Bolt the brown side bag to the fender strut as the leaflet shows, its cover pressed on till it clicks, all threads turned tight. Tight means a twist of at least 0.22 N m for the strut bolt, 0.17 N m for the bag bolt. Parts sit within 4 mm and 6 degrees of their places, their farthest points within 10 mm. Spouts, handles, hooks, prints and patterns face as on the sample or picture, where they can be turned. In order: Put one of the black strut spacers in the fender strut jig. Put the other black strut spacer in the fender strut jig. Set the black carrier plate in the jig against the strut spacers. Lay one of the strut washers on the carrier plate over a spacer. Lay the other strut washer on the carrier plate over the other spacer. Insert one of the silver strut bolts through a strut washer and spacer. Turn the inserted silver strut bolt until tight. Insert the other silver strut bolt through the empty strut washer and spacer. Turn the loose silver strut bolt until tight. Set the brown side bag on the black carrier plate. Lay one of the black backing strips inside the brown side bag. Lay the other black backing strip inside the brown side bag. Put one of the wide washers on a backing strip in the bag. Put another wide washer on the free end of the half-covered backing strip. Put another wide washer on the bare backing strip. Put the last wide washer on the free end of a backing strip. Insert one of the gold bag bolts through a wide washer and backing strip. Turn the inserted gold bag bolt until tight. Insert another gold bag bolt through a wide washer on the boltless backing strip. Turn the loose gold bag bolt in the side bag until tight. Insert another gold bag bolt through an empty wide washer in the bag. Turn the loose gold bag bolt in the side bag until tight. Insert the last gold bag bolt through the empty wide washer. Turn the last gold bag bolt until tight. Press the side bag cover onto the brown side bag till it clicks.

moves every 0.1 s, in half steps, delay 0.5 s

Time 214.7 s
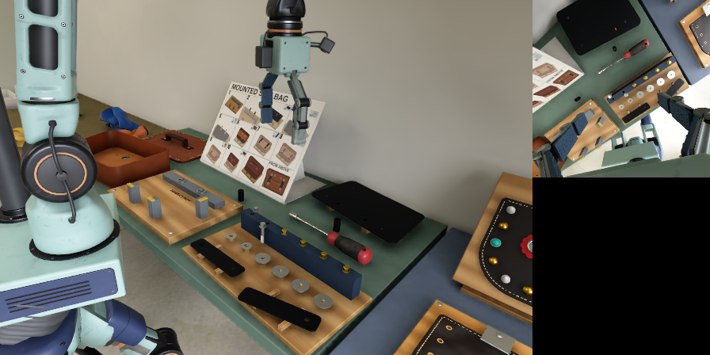C523 R509550428500600500539501408138e427465399

hold
B498498500
B494492500
B489484500
B485476500
B482471500
B480469500
B479470500
B481472500
B484476500
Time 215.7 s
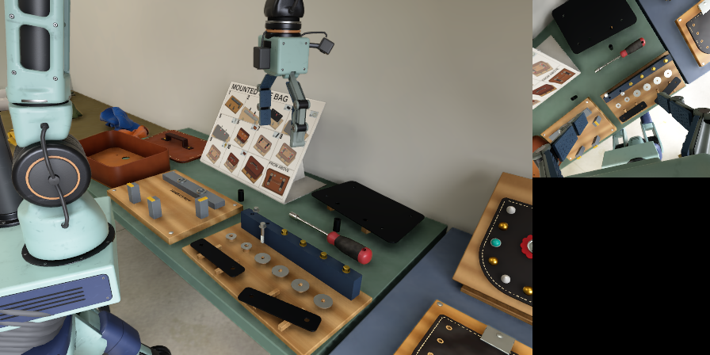C523 R508550423500600500539500408138e426465395

B489483500
B494491500
hold
hold
hold
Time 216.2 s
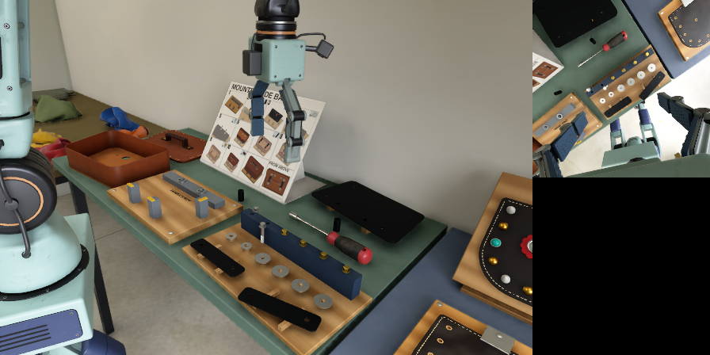C523 R504550404500600501539501408138e423465376

hold
hold
R511508511500500500460
R526520522500500500460
R543534539500500500460
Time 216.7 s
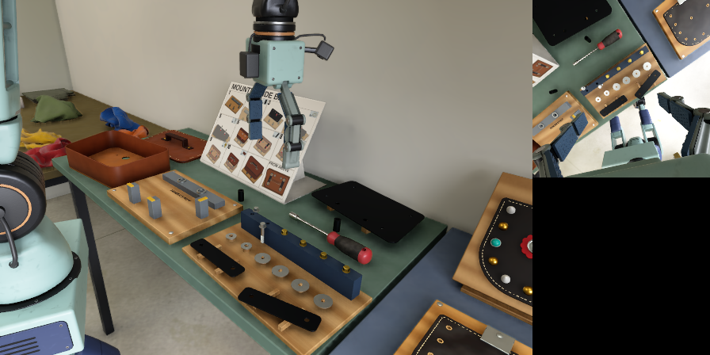C523 R503550400500600501539501408138e422465371

R554540551500498500460
R560546556500498500460
R563548559501500499460
R564548560501500499460
R563548562500498497462
R563550562
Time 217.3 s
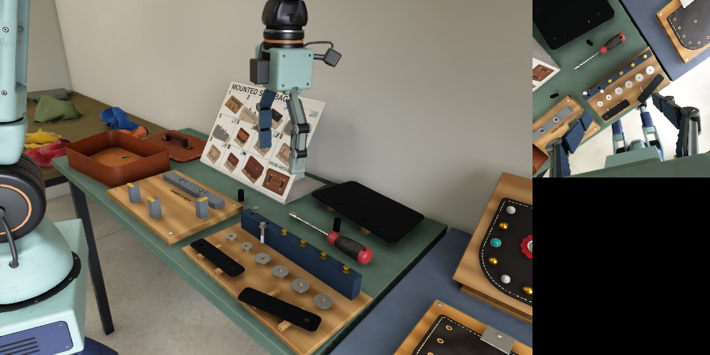C523 R509554405500600501539501408115e428467375

R563550562
R564550560501498499500
R561550560
R554556553
R543558542
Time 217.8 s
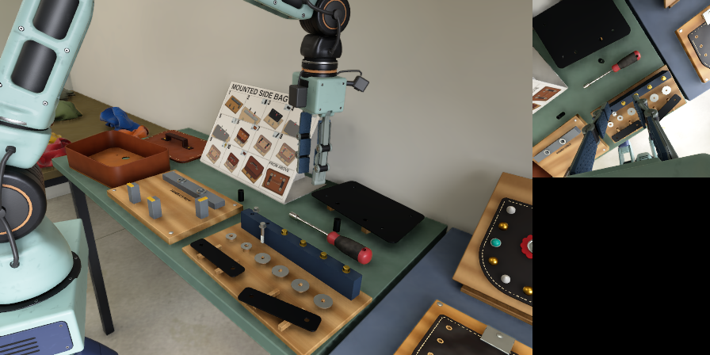C523 R526567421499600500540500409043e447476388

R526562525
R510562510
R500552500
R500538497
R501518499
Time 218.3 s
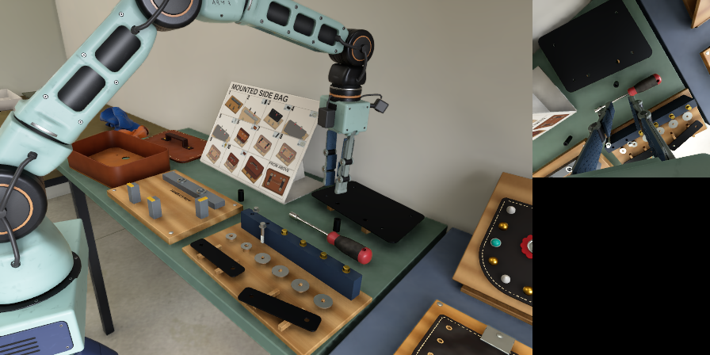C523 R542581437499600500542500409034e465493400

hold
R500500500
hold
R500502500
R500514500
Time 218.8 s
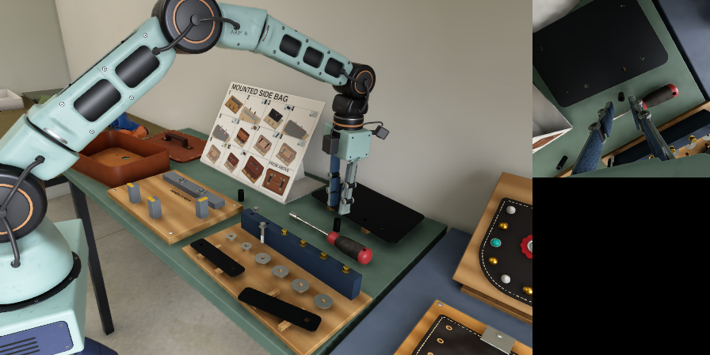C523 R545595440499600500541501409034e470500403

R500530500500498500500
R503538500
R503536500
R500528500
R500518500
R500508500
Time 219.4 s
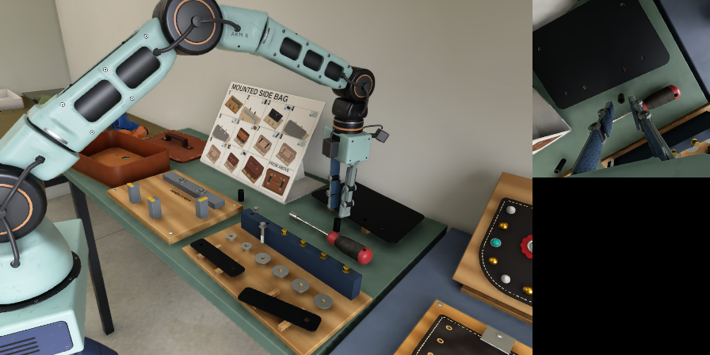C523 R545598440500600501541501409034e471500403

hold
hold
hold
R500500500500500500466
hold
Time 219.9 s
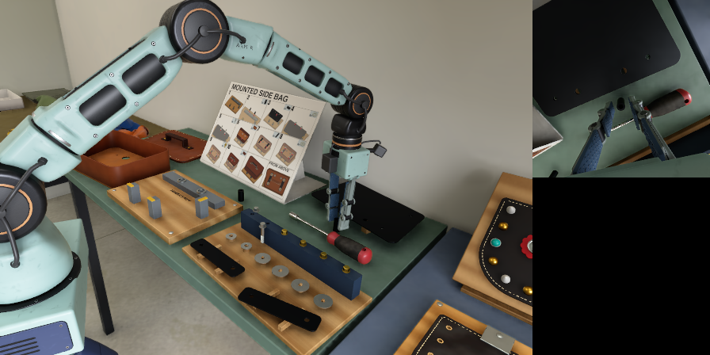C523 R546606440500600501542501409034e473503404

hold
hold
hold
hold
hold
hold
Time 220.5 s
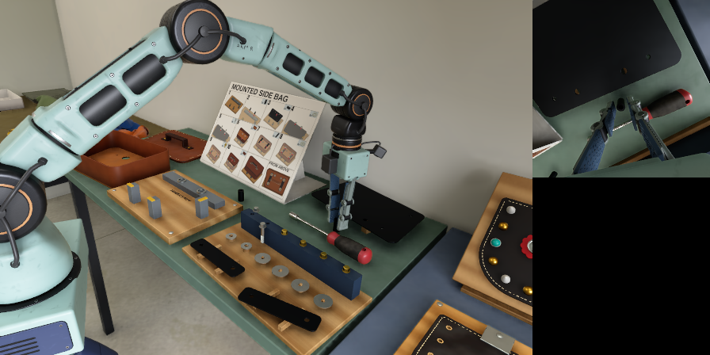C523 R546606440500600501542501409027e473503404

R500480500
R499458501
R487444504
R475446509
R448454519
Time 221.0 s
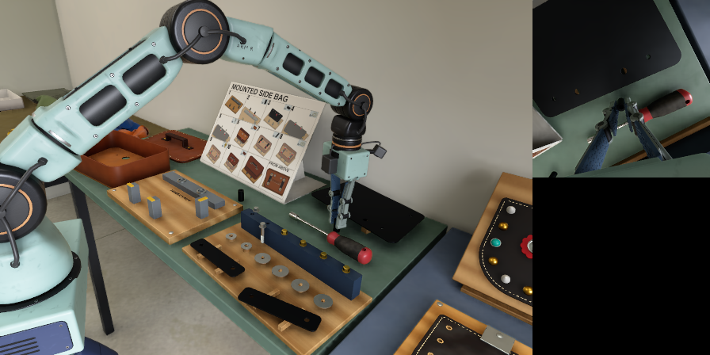C523 R546606440500600501542501409015e473503404

R424466529
R407478535
R400488536
R398492538
R397492539500500503500
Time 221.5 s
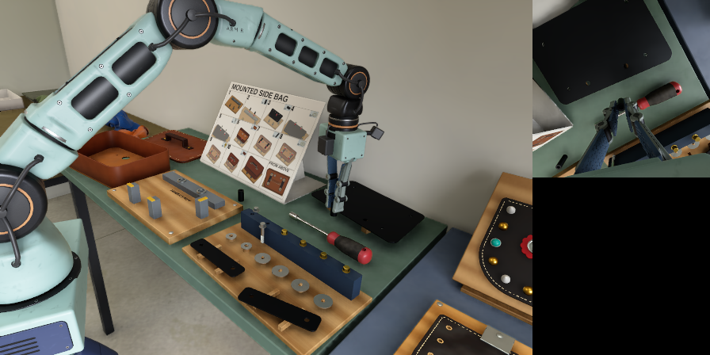C523 R542595442500600501542501409015e469498403

R398492538
R400492536
R400492536
R398492538
R398492538
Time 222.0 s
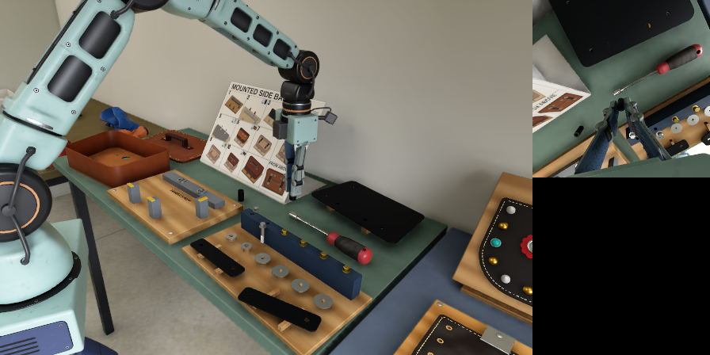C523 R516590451500600501542500409015e452485403

R398492538
R398492538
R403492536
R415496532
R432502523
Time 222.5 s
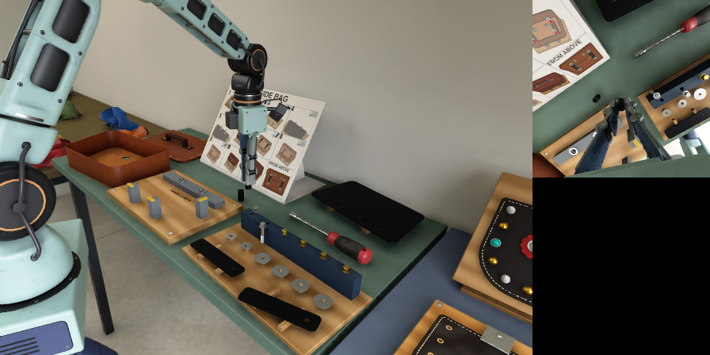C523 R488588461500600501542501409015e438477402

R459516513
R482528507
R494534503
R499532501
R500520500
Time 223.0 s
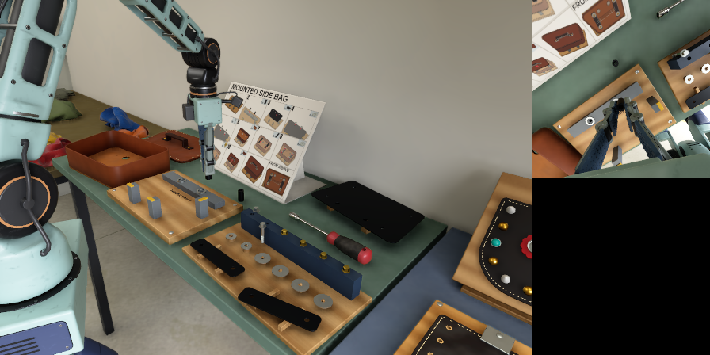C523 R462586470500600500542500409015e427474402

hold
hold
hold
hold
R500502500
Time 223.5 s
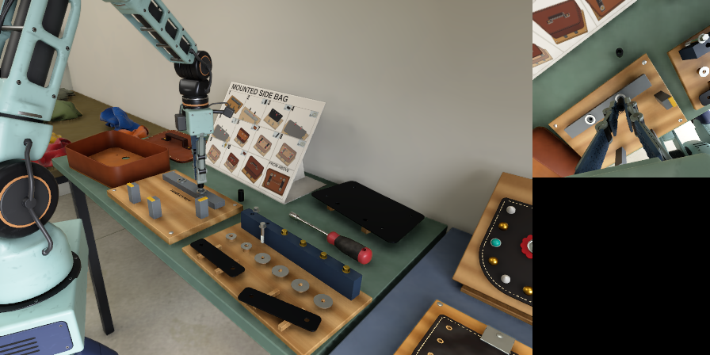C523 R458594472499600500542500409015e427475405

R501506501
R500508503
R500508503
R500510500
R500510500
R500510500
R500508500
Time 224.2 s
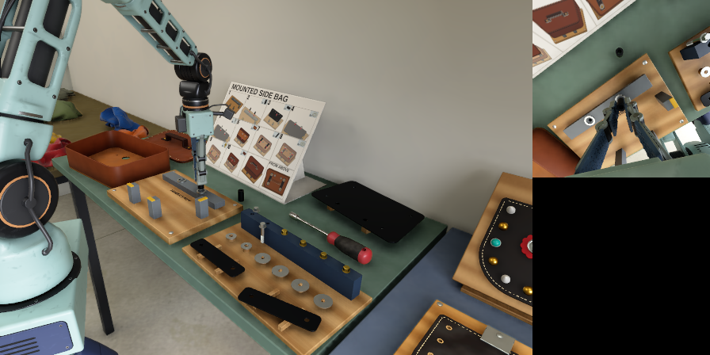C523 R458595472499600500542501409015e427476406

R500508500
R500500500
hold
hold
hold
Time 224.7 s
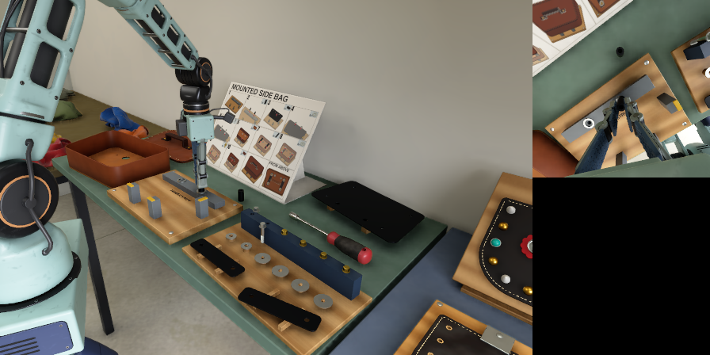C523 R458597472499600500542501409015e428477407

hold
hold
R501500501500500500515
hold
hold
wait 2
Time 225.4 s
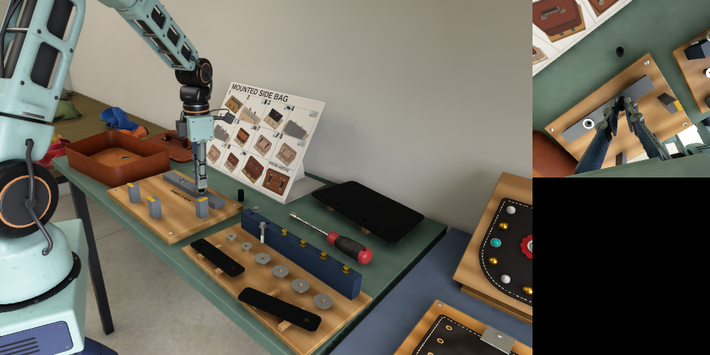C523 R458597472499600500542501409015e428477407

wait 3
R500482500500500500504
R500464500
R503458500
R511466503
R534480505500504500500
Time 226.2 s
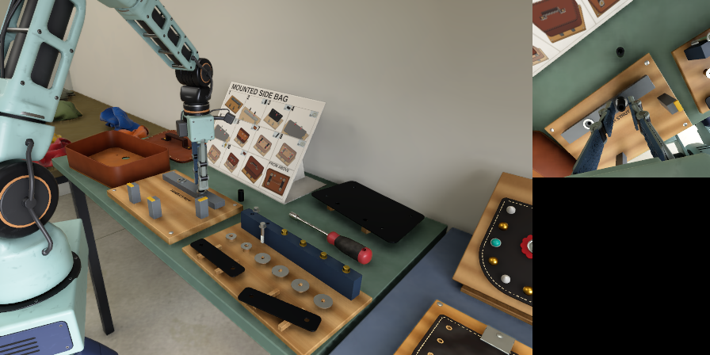C523 R458597472499600500542501409030e428477407

R557490511500510500500
R579498514500516500500
R591502516500518500500
R584510515500516500500
R565520514500512500500
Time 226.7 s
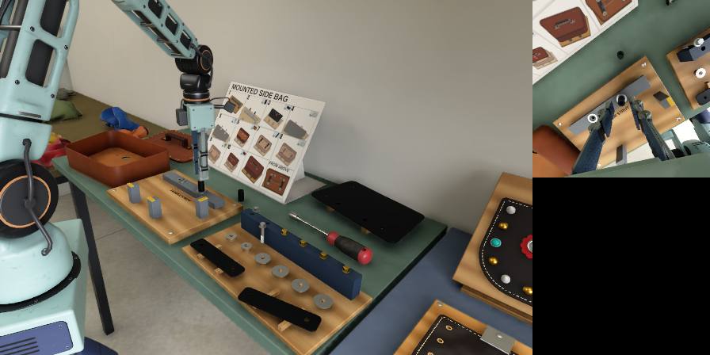C523 R459589473499600500542501409034e427475404

R538534507
R517546503
R503546500
R500538500
R500520500
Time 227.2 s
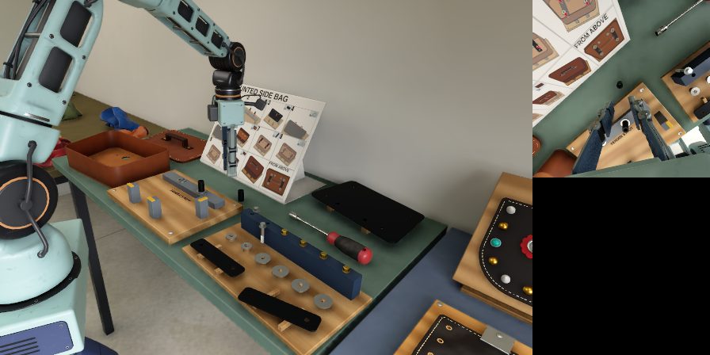C523 R479589476499600500530501405034e436481410

hold
hold
R500500500
hold
R500510500
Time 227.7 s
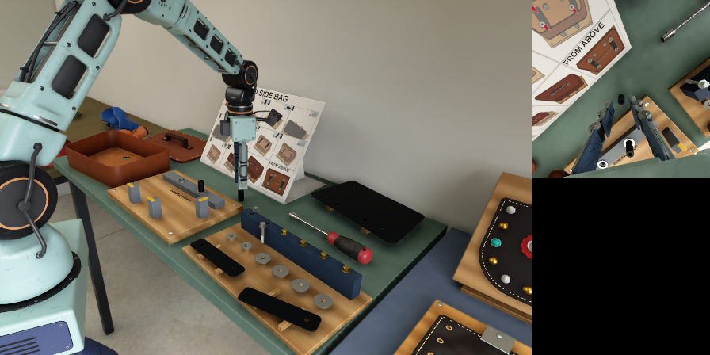C523 R485599477499600500527501404034e441486415

R500524500
R500530500
R500524500
R500514500
R500506500
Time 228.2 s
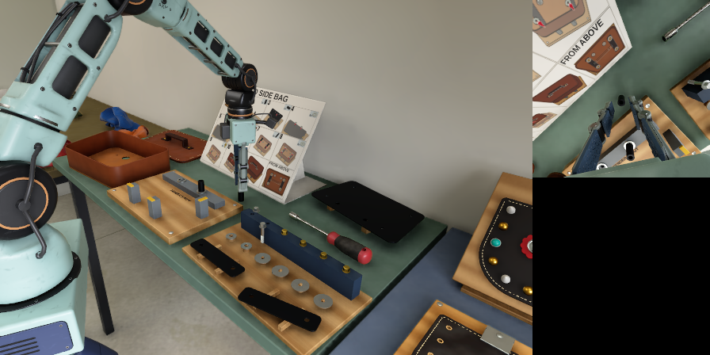C523 R485601477499600501527501404034e441486415

hold
hold
R500500500500500500466
hold
hold
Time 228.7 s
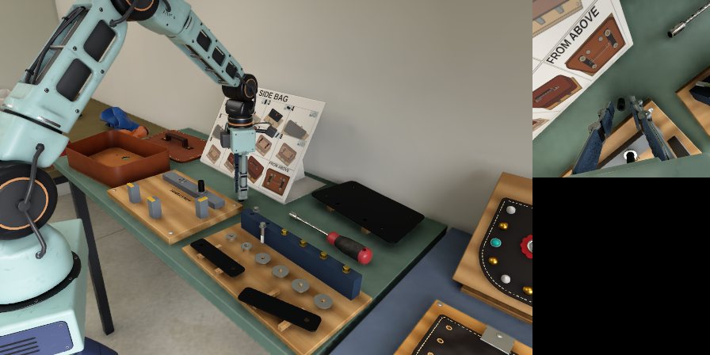C523 R485606477499600500527501404034e442488417

hold
hold
hold
hold
hold
R500478500500502500500
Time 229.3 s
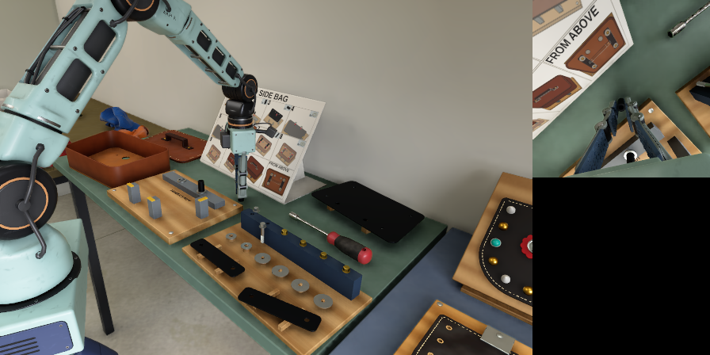C523 R485607477499600500527501404015e442489417

R499458501500506500500
R489444503500512500500
R473442507500518500500
R446450515500522500500
R420462522500526500500
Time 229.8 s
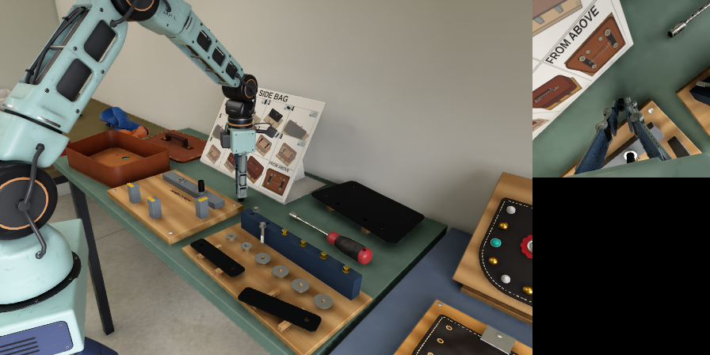C523 R485606477499600500527501404015e442489417

R404474526500528500500
R397482528500528500500
R397484528499528501500
R400486528499528501500
R414492525501526501500
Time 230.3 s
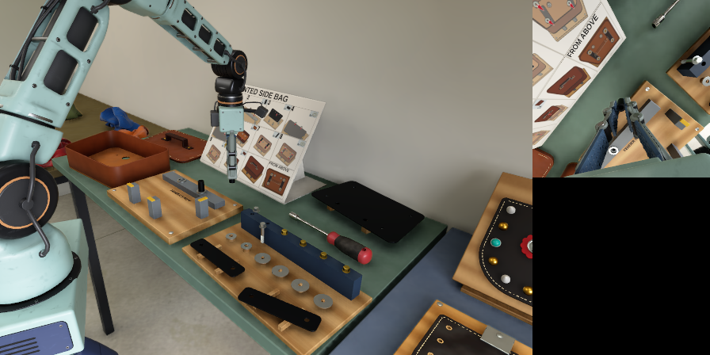C523 R476592480499600501512501401015e436483413

R431498519501520501500
R459512513501514501500
R480526506500510500500
R496534501499506501500
R500532500
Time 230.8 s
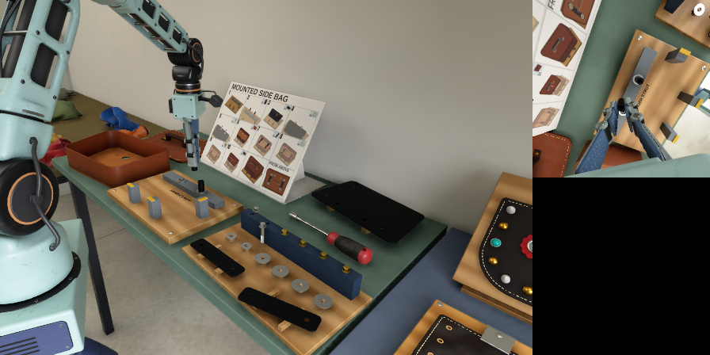C523 R451588486500600500488500401015e422479413

R501520499
R501506499
hold
hold
R500502500
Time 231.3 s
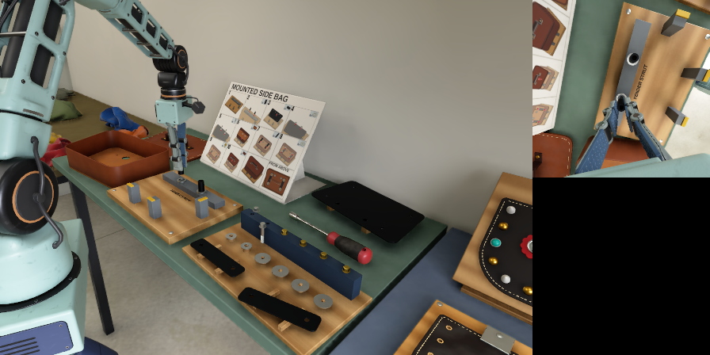C523 R441593489499600500475500403015e418480415

R500506500
R500510500
R500512500
R500510500
R500510500
R500510500
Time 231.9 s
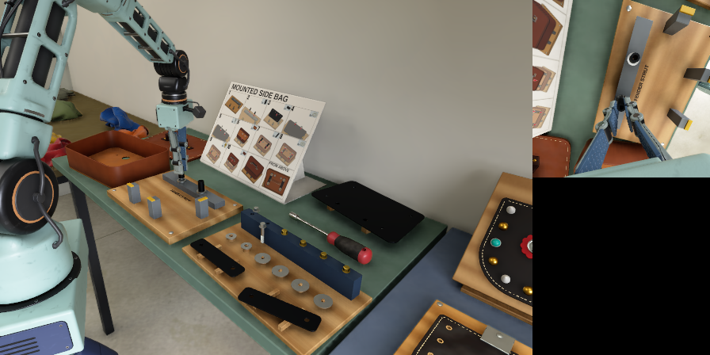C523 R441595489499600500475500403015e418481416

R500500500
hold
hold
hold
hold
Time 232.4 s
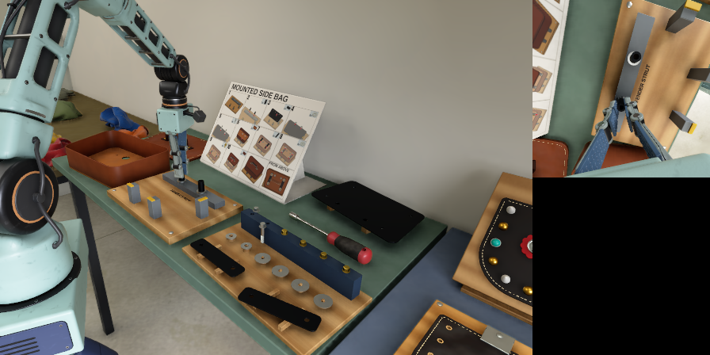C523 R441597489499600500475500403015e419481418

hold
R500500500500500500515
hold
hold
hold
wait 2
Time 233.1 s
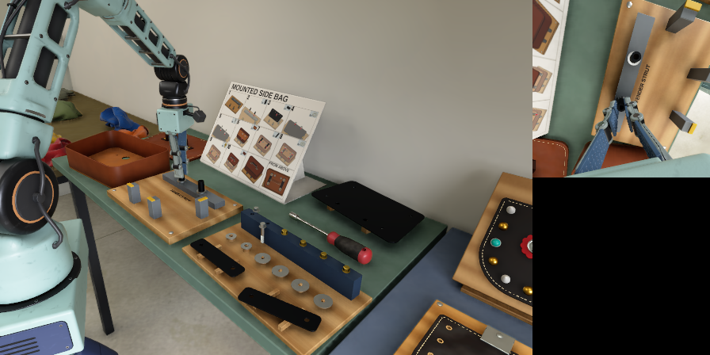C523 R441597489499600500475500403015e419481417

R501482501500500500540
R506464503501500501540
R516462510509502503540
R528470517514504506540
R541476527523504508533
R554478534530506510500
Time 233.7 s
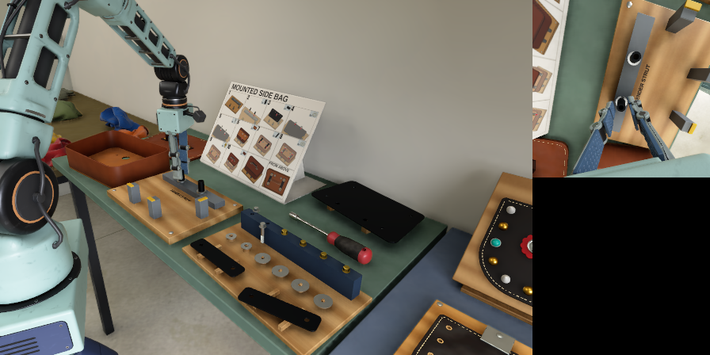C523 R441597489499600500475500403030e419481417

R561478538534508511500
R564474541534508511500
R561476538531508511500
R554478534530506510500
R544484527524506507500
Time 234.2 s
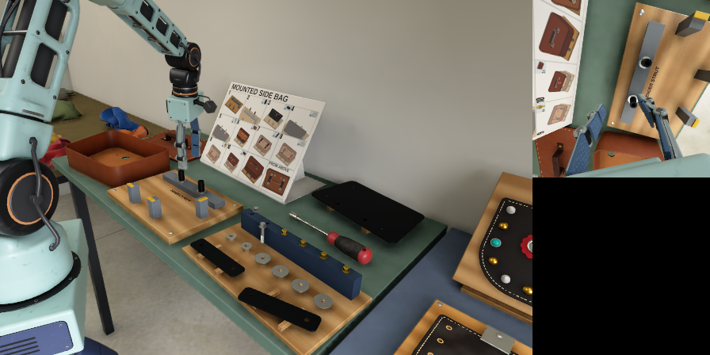C523 R448588494495599514473512405073e422479412

R528488517517504506500
R513494510
hold
hold
hold
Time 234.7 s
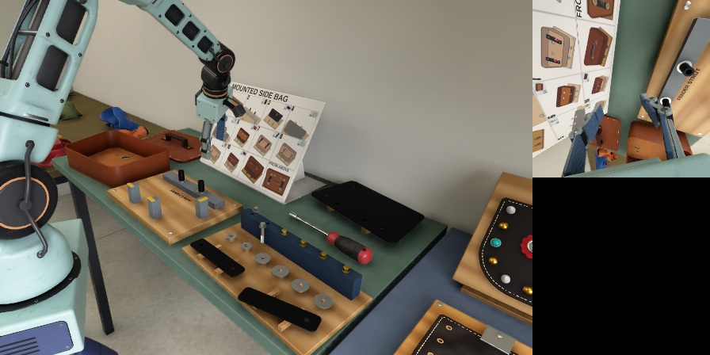C523 R464582504487590542464535414080e433478407

hold
B499497500
B496492500
B493487500
B490482500
B488477500
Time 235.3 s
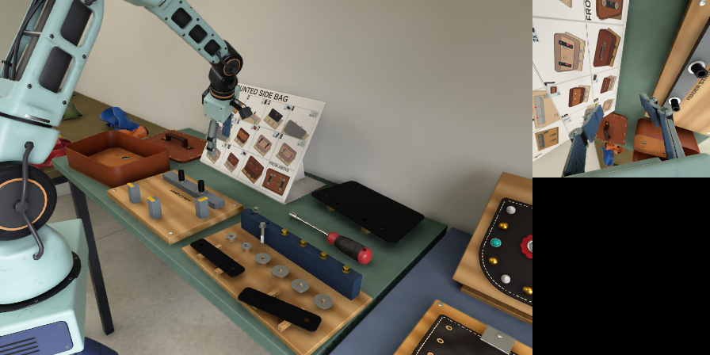C523 R467581506486587547462539416080e437479406

B486473500
B485469500
B483467500
B482465499
B482465499
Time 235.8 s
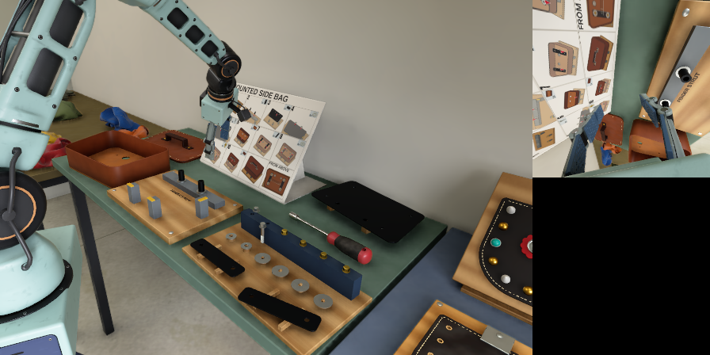C523 R466581498486587547462539416080e436479400

B482464500
B482465500
B482467500
B484469500
B486471500
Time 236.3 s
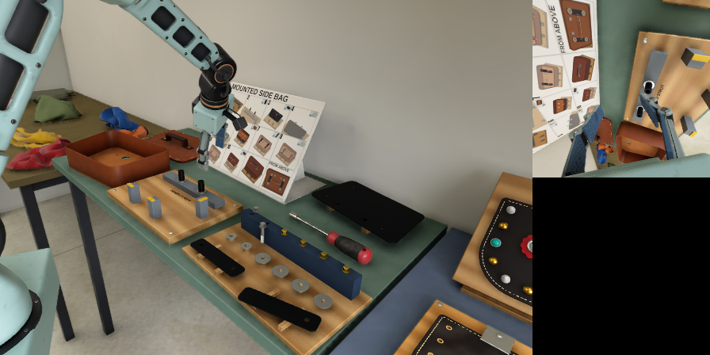C523 R465581481486587547462539416080e435479381

B488476500
B489480500
B492485500
B495490500
hold
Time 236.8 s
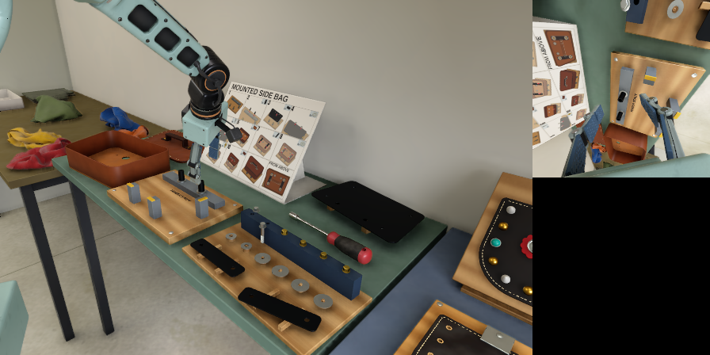C523 R463581460486587547462539416080e433479360

hold
hold
hold
hold
R511498506504504496500
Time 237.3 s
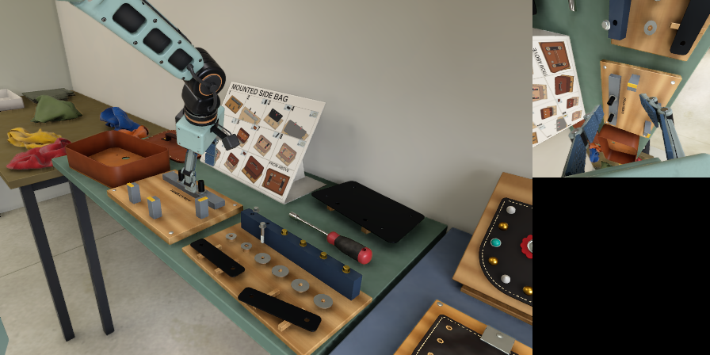C523 R463581448486587547462539416080e432479349

R526496514508510494500
R541494521514518491500
R554492528518524487500
R562490531520526483500
R564490532521526481500
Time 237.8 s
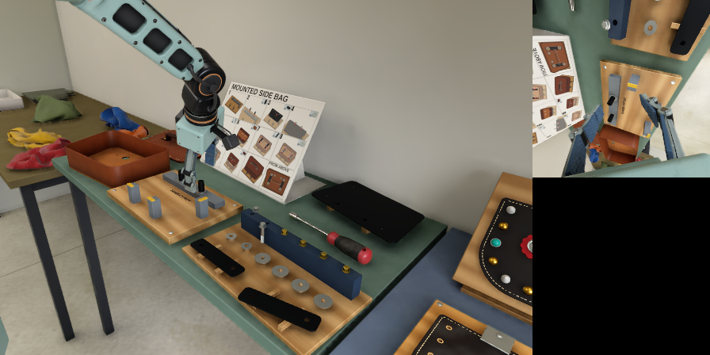C523 R463581449487587547462540417080e432479349

R564490532522526483500
R565492531522526483500
R567492526522528483500
R565490522521528481500
R562488516518528481500
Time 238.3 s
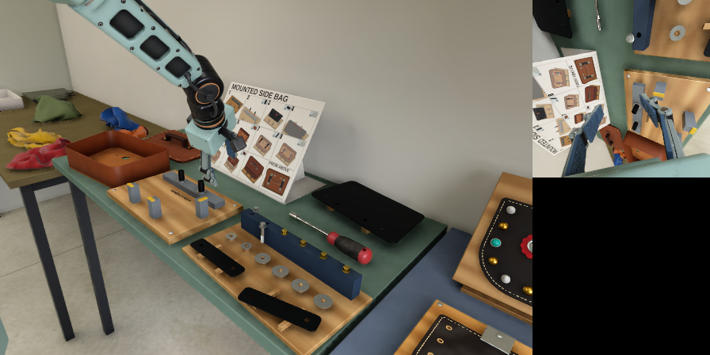C523 R476579455507579561452556432080e432479348

R561490512515528481500
R554492505511530480500
R549490498507532479500
R541492487504530479500
R541494476504532479500
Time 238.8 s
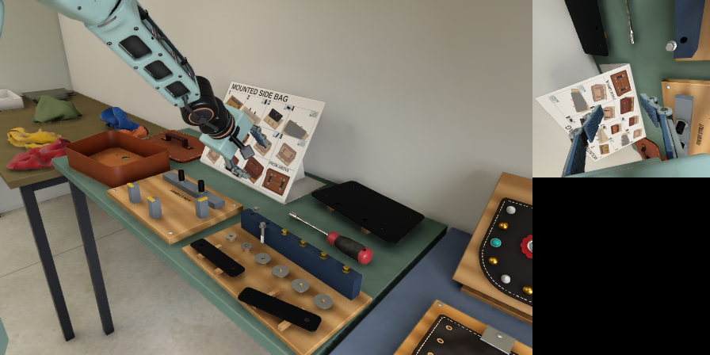C523 R495576463535563569449575458080e439481349

R539498469504532479500
R537502471504532482500
R544512476503534483500
R552524481500534486500
R562540491496534493500
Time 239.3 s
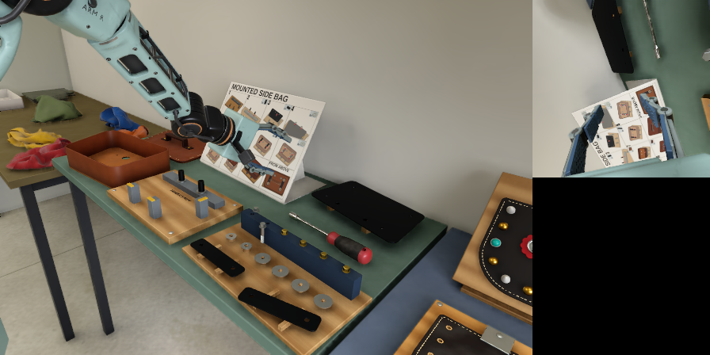C523 R508574461564548559455587478080e438485356

R571550499493536499500
R572556509492536503500
R565556514493534504500
R550554509494526503500
R537548505496516501500
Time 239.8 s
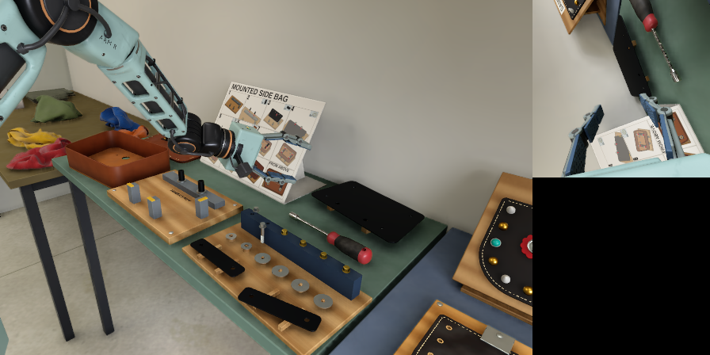C523 R521578455586536536464593492080e437493366

R523538503
R511528503
R503512503
hold
hold
